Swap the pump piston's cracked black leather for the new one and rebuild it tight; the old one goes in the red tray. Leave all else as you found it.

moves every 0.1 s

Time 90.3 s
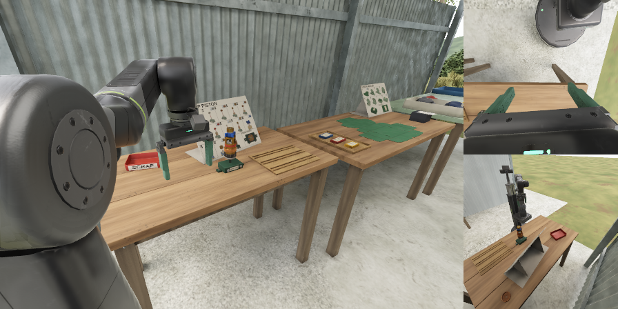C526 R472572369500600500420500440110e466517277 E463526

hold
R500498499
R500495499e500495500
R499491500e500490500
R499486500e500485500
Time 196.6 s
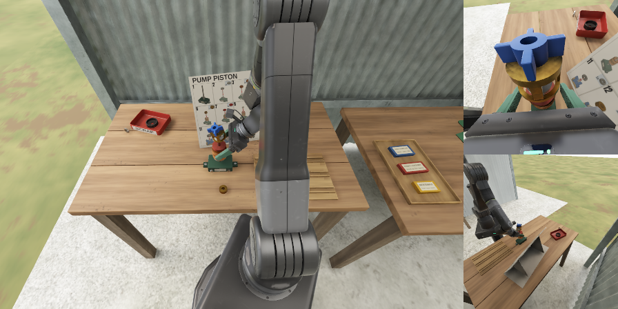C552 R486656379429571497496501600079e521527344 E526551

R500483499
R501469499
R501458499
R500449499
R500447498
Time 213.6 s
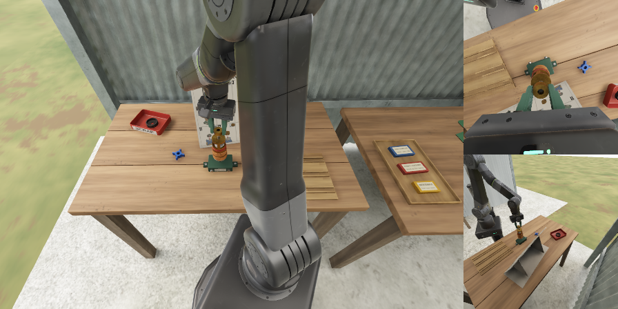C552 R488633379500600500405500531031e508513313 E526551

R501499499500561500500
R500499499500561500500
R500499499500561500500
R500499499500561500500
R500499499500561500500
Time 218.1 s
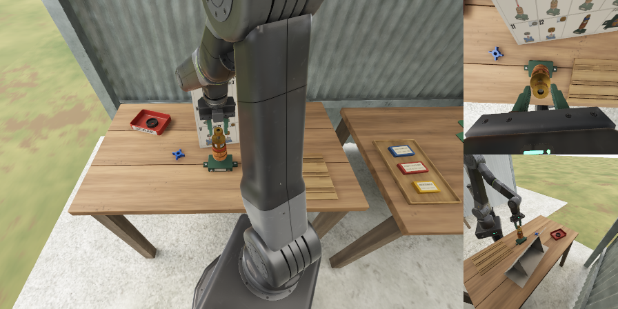C552 R488633379500600500597500522041e507513313 E526551

hold
R501499499500498500500
hold
hold
R501499499500504500500
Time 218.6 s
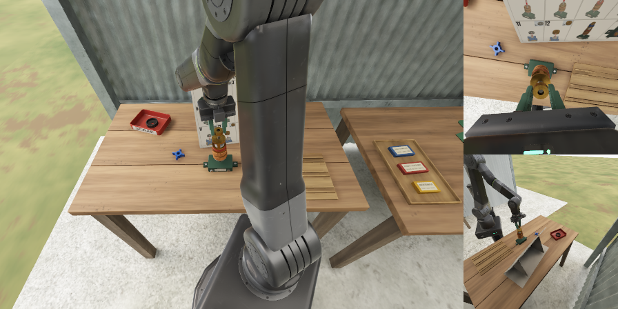C552 R488633379500600500596500526031e507513313 E526551

R501499499500525500500
R501499499500548500500
R501499499500559500500
R500499499500560500500
R500499499500561500500
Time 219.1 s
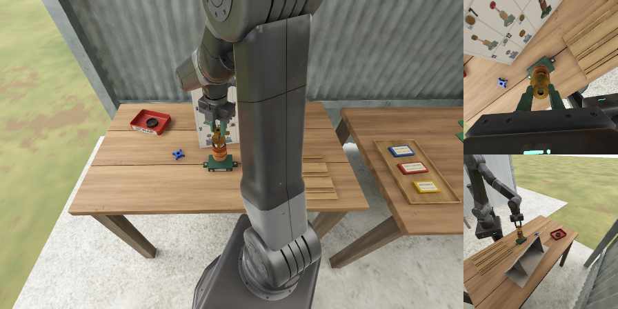C552 R488634379500600500580500440031e507513313 E526551

R500499499500561501500
R500499499500561501500
R500499499500561500500
R500499499500561500500
R500499499500561500500
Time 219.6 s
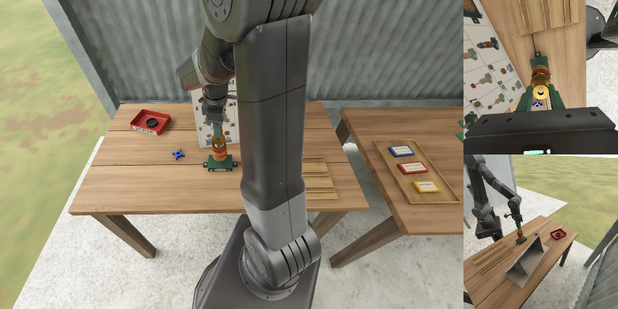C552 R488634379500600500480500402031e507513313 E526551

R500499499500561500500
R500499500500561501500
R500499500500561500500
R500499500500561500500
R500499500501561500500
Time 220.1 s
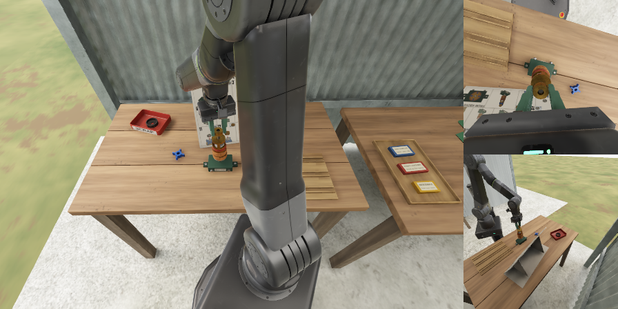C552 R488634379500600500403500475031e507513313 E526551

R500499500501561500500
R500499500501561500500
R501499500500561500500
R501499500500561500500
R501499500501561500500
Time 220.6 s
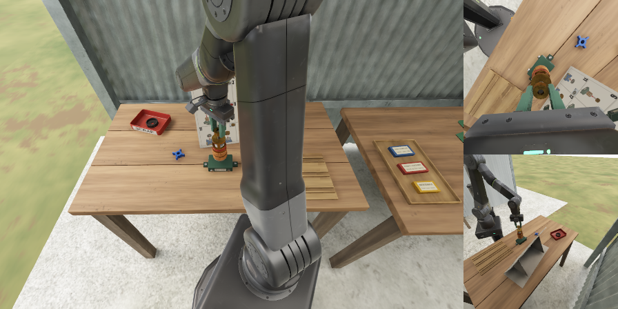C552 R488634379500600500436500577031e507513313 E526551

R501499500501560500500
R501499500500560500500
R501499500500561500500
R501499500500561500500
R501499499500561500500
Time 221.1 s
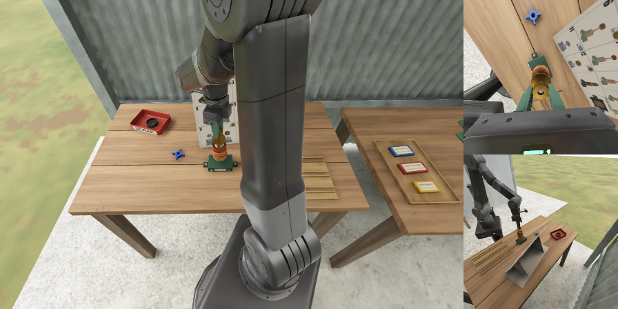C552 R488634379500600500541500591031e507513313 E526551

R501499499500557500510
R501499499500536500509
R501499499500514500500
hold
hold
hold
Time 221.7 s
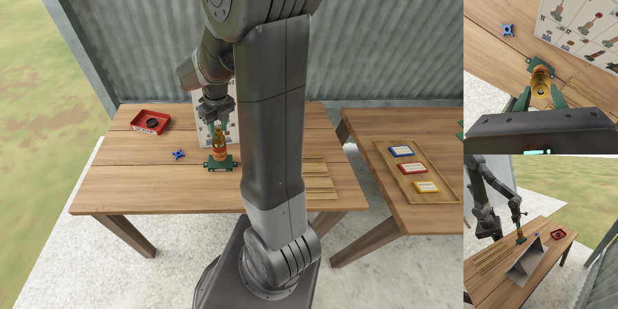C552 R488634379500600500576500565040e507513313 E526551

R501499499500475500500
R501499499500450500500
R501499499501439500500
R501500499500439500500
R501500499500439500500
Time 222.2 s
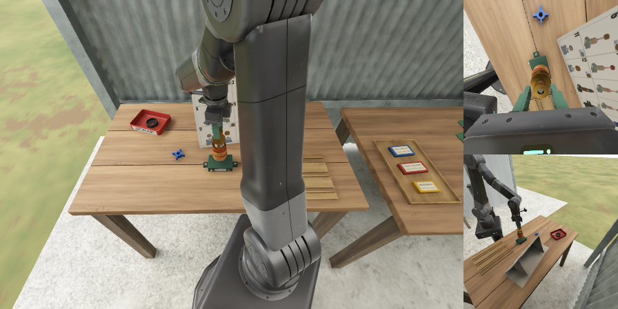C552 R488634379500600500506500600040e507513313 E526551

R500500500500439500500
R501499499500439500500
R501499499500439500500
R501499499500439500500
R501499500500440500500
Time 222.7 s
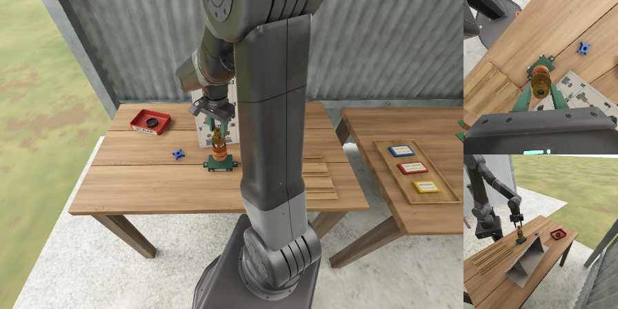C552 R488634379500600500412500548040e507513313 E526551

R501499500500440500500
R501500499500439500500
R500500499500439500500
R500500499500439500500
R501499499500439500500
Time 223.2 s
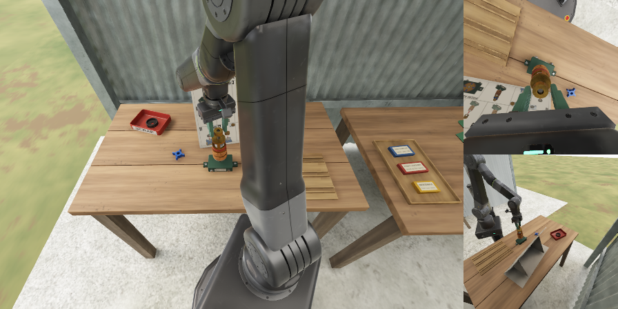C552 R488634379500600500419500442040e507513313 E526551

R501499499500439500500
R501499499500439500500
R501500499500439500500
R501500499500439500500
R501499499501439500500
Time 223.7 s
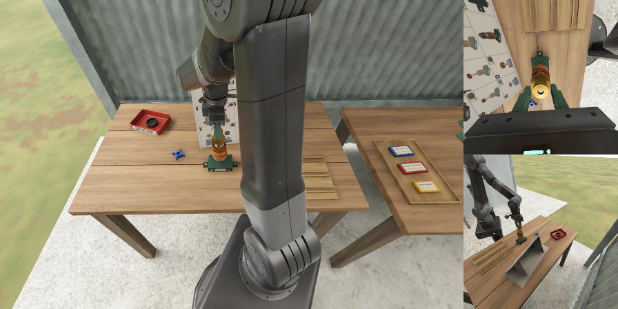C552 R488634379500600499517499402040e507513313 E526551

R501499499501439500500
R501499499500440500500
R501500500500440500500
R501500500500439500500
R501499499500439500500
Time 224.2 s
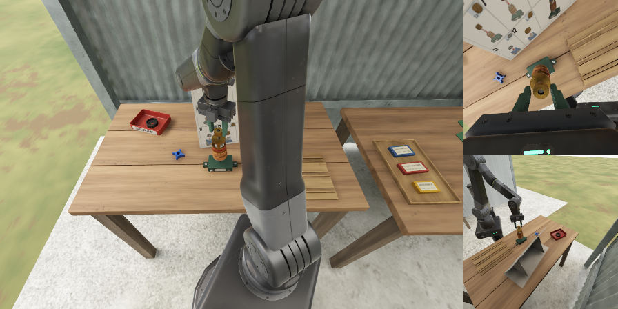C552 R488634379500600500596500473040e507513313 E526551

R501499499500443500460
R501499499500464500500
R501500499500487500500
hold
hold
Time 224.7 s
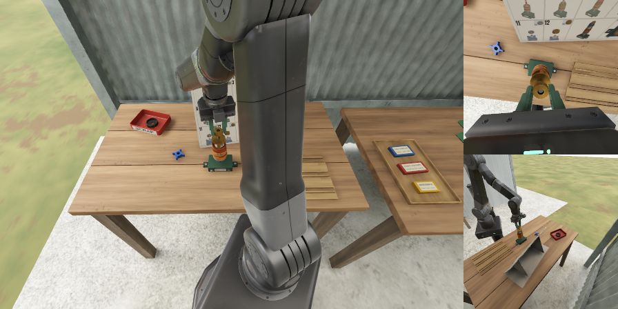C552 R488634379501600500596500527031e507513313 E526551

hold
R501500499500504500500
R501500499501525500500
R501500499501547500500
R501500499500558501500
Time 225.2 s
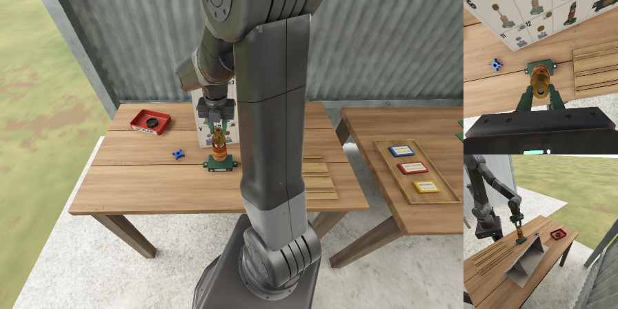C552 R488634379500600500598500481031e507513313 E526551

R501500499500561501500
R500500499500561500500
R500500499500561500500
R500500499500561500500
R500500499500561500500
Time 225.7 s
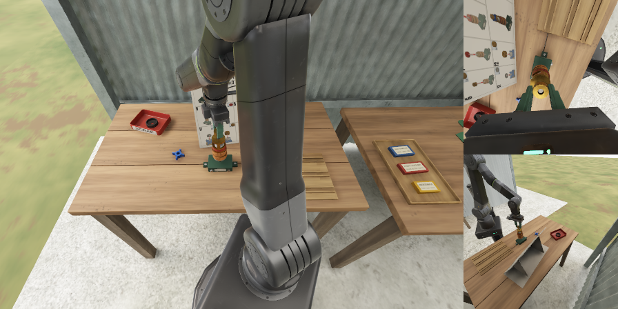C552 R488634379500600500525500403031e507513313 E526551

R500500499500561500500
R500500499500561500500
R500500499500561500500
R500500499500561500500
R500500500500561500500
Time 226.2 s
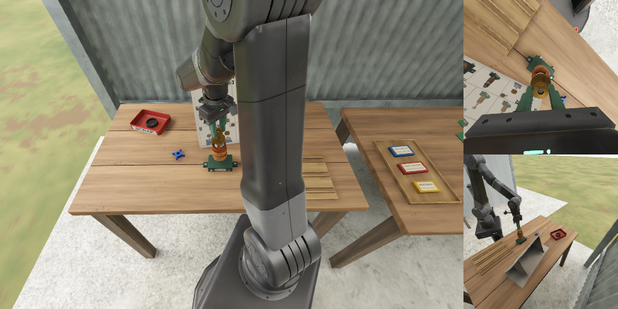C552 R488634379500600500423500436031e507513313 E526551

R500500500500561500500
R500500500500561500500
R501500500500561500500
R501500500500561500500
R501500500500561500500
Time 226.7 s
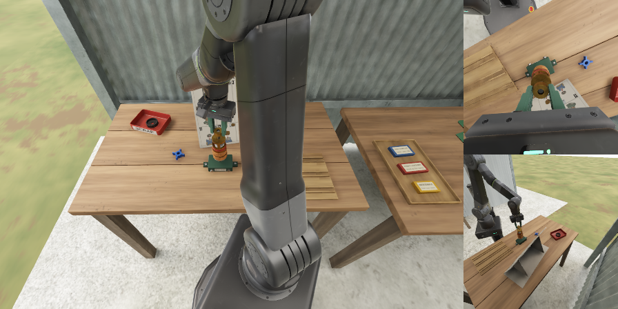C552 R488634379500600500409500541031e507513313 E526551

R501500500500561500500
R501500500500561500500
R501500500500561500500
R501500499500560500500
R501500499500560500500
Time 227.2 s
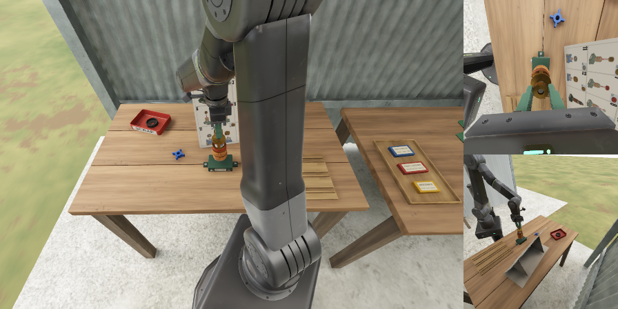C552 R488634379500600500497500600031e507513313 E526551

R501500499500561500500
R501500499500561500500
R501499499500557500510
R501499499500536500509
R501499499500514500500
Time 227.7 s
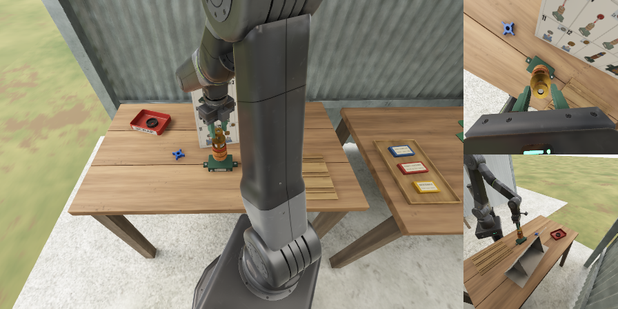C552 R488634379500600500575500566040e507513313 E526551

hold
hold
hold
R501500500500476500500
R501500500500451500500
R500500499500442500500
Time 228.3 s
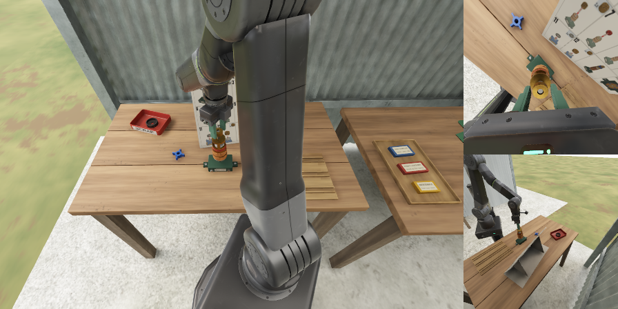C552 R488634379500600500549500587040e507513313 E526551

R500499499500442500500
R501499499500441500500
R501499499500441500500
R501500499500441500500
R501500499500441500500
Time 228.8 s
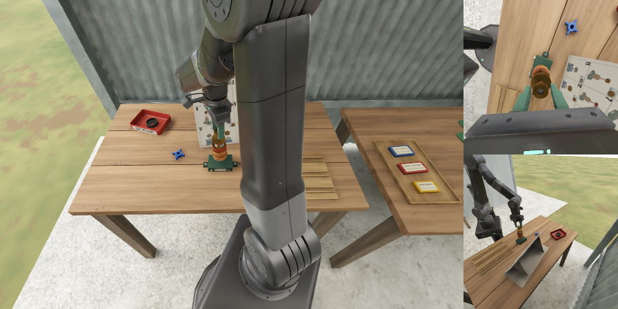C552 R488634379500600500446500584040e507513313 E526551

R501499499500442500500
R501499500500442500500
R501499500500441500500
R501500499500441500500
R500500499500441500500
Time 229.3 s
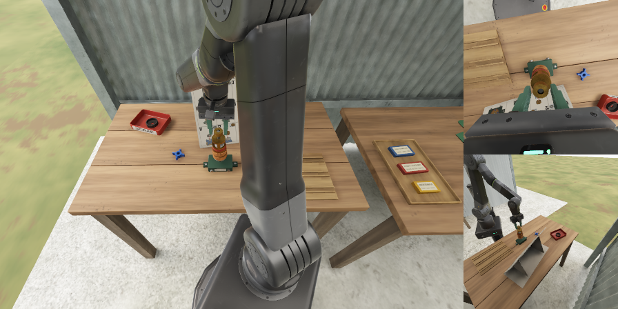C552 R488634379500600500400500492040e507513313 E526551

R500499499500442500500
R501499499500442500500
R501499499500441500500
R501500499500441500500
R501500499500441500500
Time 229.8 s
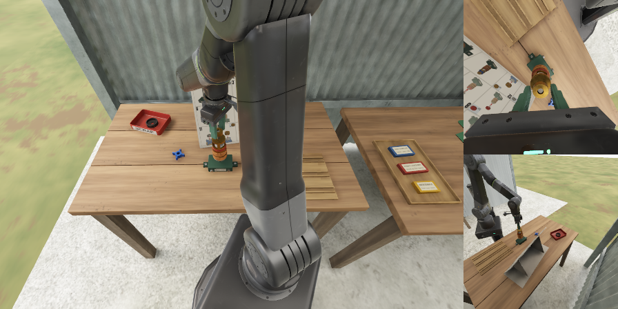C552 R488634379500600500460500408040e507513313 E526551

R501500499500441500500
R501499499500442500500
R501499499501442500500
R501499500501441500500
R501499499500441500500
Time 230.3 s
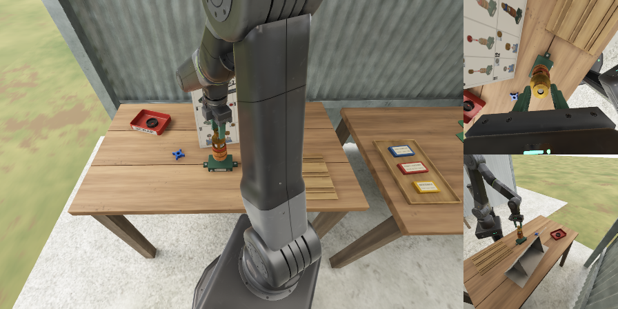C552 R488634379500600500553500415040e507513313 E526551

R501500499500441500500
R501500499500442500500
R501500499500446500460
R501499500500465500500
hold
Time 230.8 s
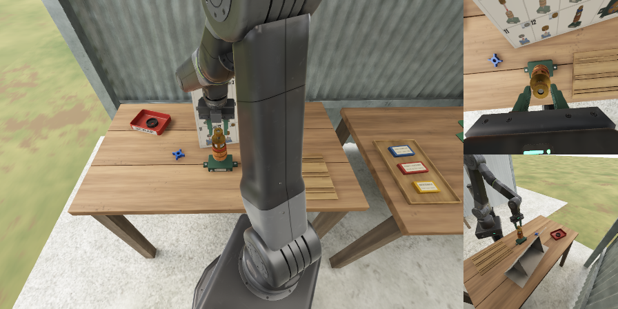C552 R488634379500600500600500505040e507513313 E526551

hold
hold
hold
R501500499500504500500
R501500499500524500500
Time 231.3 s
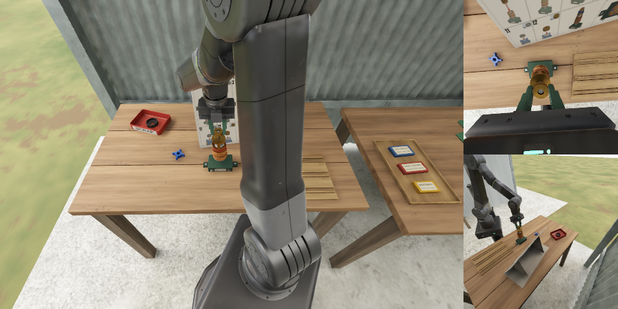C552 R488634379500600500600500504030e507513313 E526551

R501500499500546500500
R501500499500557500500
R500500499500558500500
R500500499500559500500
R500500499500559500500
